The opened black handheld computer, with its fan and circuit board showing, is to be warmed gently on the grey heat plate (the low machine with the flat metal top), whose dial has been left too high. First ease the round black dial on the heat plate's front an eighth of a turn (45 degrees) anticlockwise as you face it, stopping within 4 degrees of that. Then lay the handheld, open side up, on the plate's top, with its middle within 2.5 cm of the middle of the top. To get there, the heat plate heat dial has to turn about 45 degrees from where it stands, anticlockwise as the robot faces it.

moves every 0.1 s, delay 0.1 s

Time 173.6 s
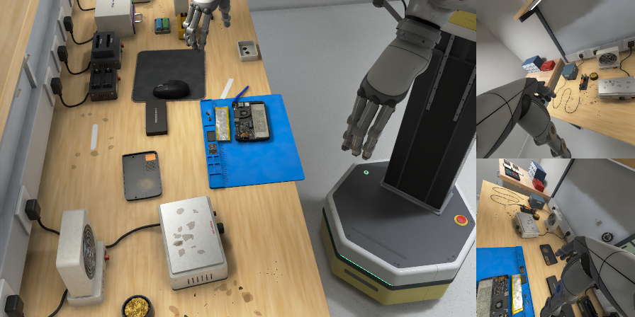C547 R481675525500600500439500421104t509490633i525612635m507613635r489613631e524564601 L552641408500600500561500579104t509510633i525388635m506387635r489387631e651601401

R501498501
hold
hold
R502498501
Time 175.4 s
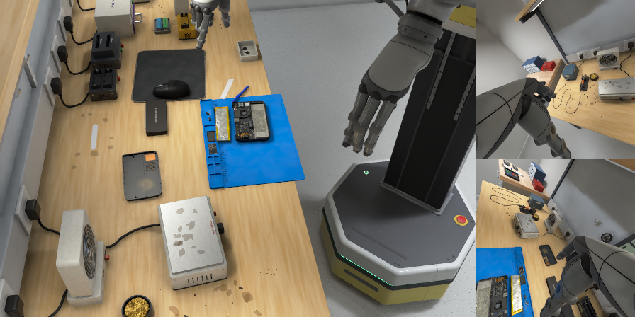C547 R481675524499600499440498420071t509490633i517608636m506547581r489543572e524565602 L552640408500600500561500579104t509510633i525388635m506387635r489387631e651600401

R494502499496496504500
R492503497494495505500
R491506495493494507500
R491508492493493508500e487538522
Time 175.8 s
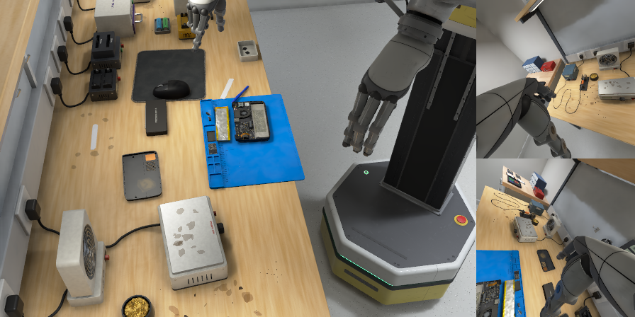C547 R477677523492599491446488417071t509490633i517608636m506547581r489543571e520574609 L552640408500600500561500579104t509510633i525388635m506387635r489387631e651600401

R491511489492493510500e486545522
R493514485492493511500e484554519
R495517480491492512500
R498520474491491513500
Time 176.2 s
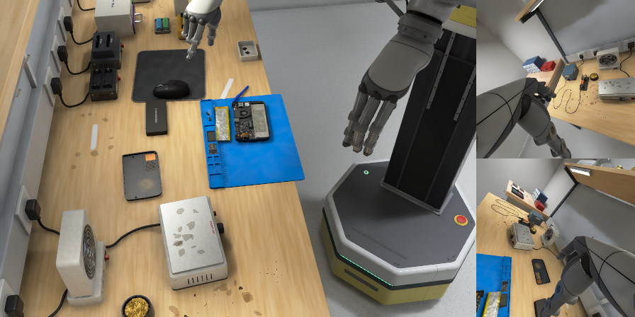C547 R473682517482596480456474414071t509490633i517608636m506547581r489543571e516588616 L552640408500600500561500579104t509510633i525388635m506387635r489387631e651600401

R500523467492492514500
R504524460493492514500
R508525453494493515500
R512527449495494515500e488578477
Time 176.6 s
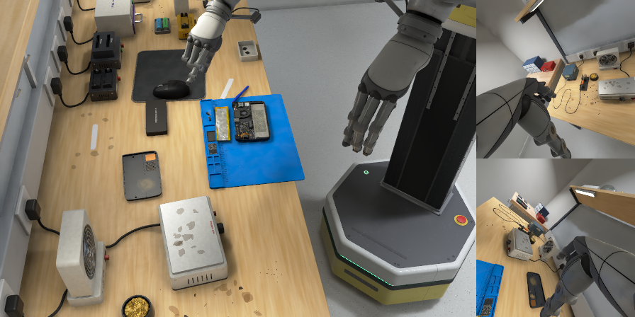C547 R472693499465587466475456413071t509490633i517608636m506547581r489543571e508623616 L552640408500600500561500579104t509510633i525388635m506387635r489387631e651600401

R515528447497495515500e491576469
R520530447499496515500e495574461
R525529446502497515500e498567454
R531529445504498514500e502564449
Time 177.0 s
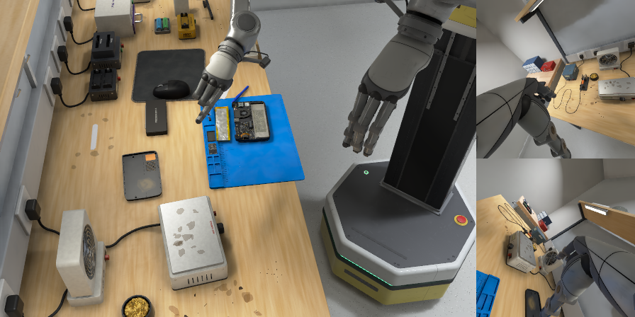C547 R479706477450578463490452413071t509490633i517608636m506547581r489543571e506653601 L552640408500600500561500579104t509510633i525388635m506387635r489387631e651600401

R535526446506497513500e506556447
R540523447507496512500e509550445
R543518450507495512500e511541446
R545515455508495511500e513535448
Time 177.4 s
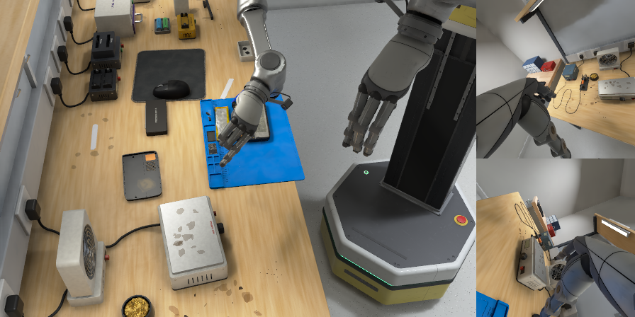C547 R493716455438571467503460409071t509490633i517608636m506547581r489543571e509674580 L552640408500600500561500579104t509510633i525388635m506387635r489387631e651600401

R544510460508495510500e514528452
R541507465507494509500e514522457
R537503470506494508500e513517463
R531502476505495506500e511512469
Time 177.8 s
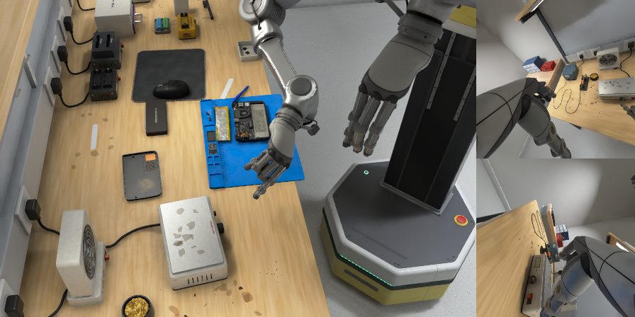C547 R508719441432566469514469406071t509490633i517608636m506547581r489543571e513682566 L552640408500600500561500579104t509510633i525388635m506387635r489387631e651600401

R525501483504497505500e509509475
R517500489503498503500e506505483
R510499495
R504498499500499500500
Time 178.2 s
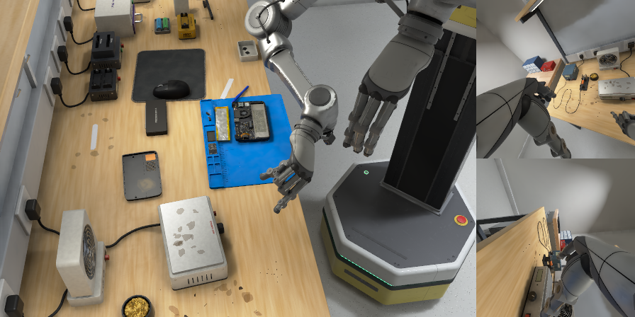C547 R517720434429563469519476405071t509490633i517608636m506547581r489543571e517686556 L552640408500600500561500579104t509510633i525388635m506387635r489387631e651600401

hold
hold
hold
hold
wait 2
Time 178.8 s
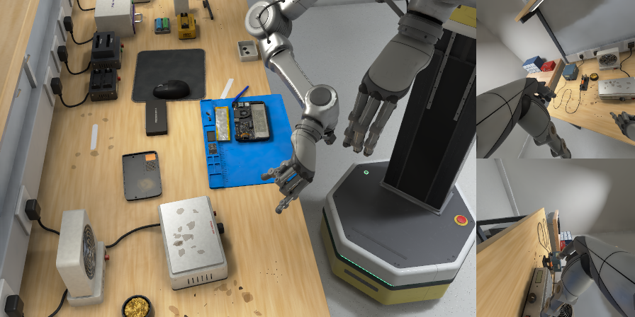C547 R517720434429564469520476405071t509490633i517608636m506547581r489543571e518686555 L552640408500600500561500579104t509510633i525388635m506387635r489387631e651600401

R501498501
hold
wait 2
R494505498t501505501i499500500
R487511496t501508501i499497500
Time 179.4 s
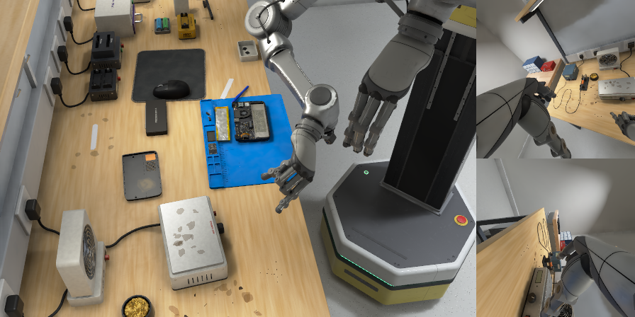C547 R517719434429564469520475405071t509490633i517608636m506547581r489543571e517686556 L552640408500600500561500579104t509510633i525388635m506387635r489387631e651600401

R481515495t502511501i500493500
R479516495500500501500t502510500i500491500
R478517495t502510499i500491499
R479517494t502509500i500491500
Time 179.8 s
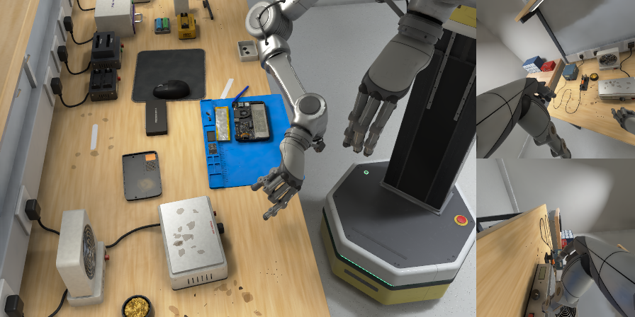C547 R508726432429563469520476405054t511503634i516599636m506547581r489543571e518687555 L552640408500600500561500579104t509510633i525388635m506387635r489387631e651600401

R478517494t502510500i500490500
R478517494t502510500i500490500
R478517495t502510500i500490499
R479516495t502510500i500490499
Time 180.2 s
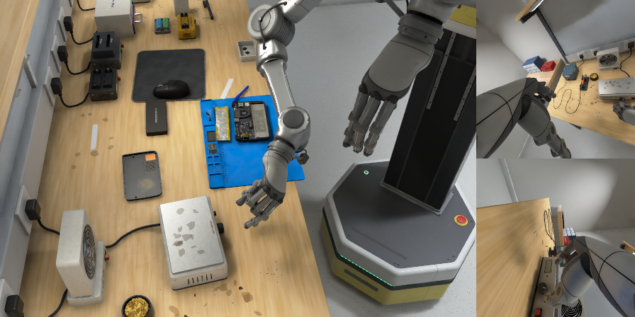C547 R499734429429563469520476405036t513515634i516586636m506547581r489543571e520689553 L552640408500600500561500579104t509510633i525388635m506387635r489387631e651600401

R482512496t501508500i500495500
R487507497i500496500e500499491
R491504498500500500500t500501500i500497500e499498492
R491502498t500497500i500499500e501499493
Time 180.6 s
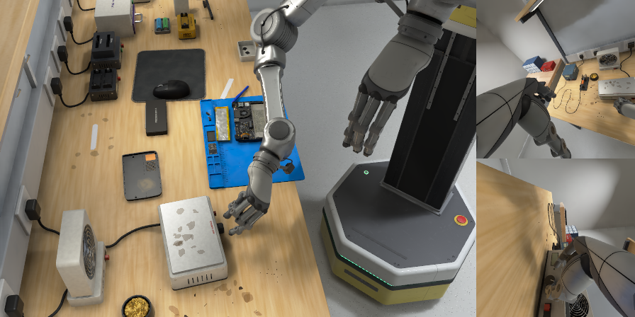C547 R492739427429563469520476405024t514523634i516580635m506547580r489543571e521689551 L552640408500600500561500579104t509510633i525388635m506387635r489387631e651600401

R492503498t500508498i501490498m500500498r500500499
R493502498t500501500i499500500m500500499r500500501
R496501499t500506499i500495499r500501500
Rt501514497i502487497m500500498r500501497
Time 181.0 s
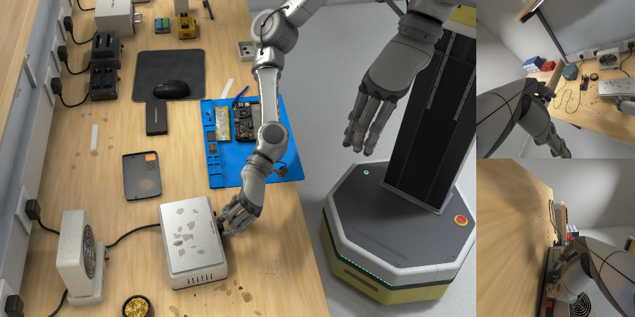C547 R488741426429563469520476405018t515526633i517575635m507547579r489543571e521689549 L552640408500600500561500579104t509510633i525388635m506387635r489387631e651600401

Rt500501500i500499500m500500501r500500499
R501498501t499494501i499506501r500499501
Rt498491502i498510502
Rt499494501i499505501
